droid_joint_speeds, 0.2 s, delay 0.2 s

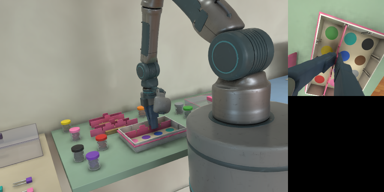R joints -2 45 120 -1 16 -82, 482 14 34, -1 0 -100, -100 9 1, 2. Torso joints 207. Base. Camera -428 563 482, 84 -47 -28, -51 -85 -10

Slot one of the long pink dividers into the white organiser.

[-0.01, -0.01, 0.01, 0.00, 0.00, 0.01, 0.81, 0.000, 0.000, 0.000, 0.00]
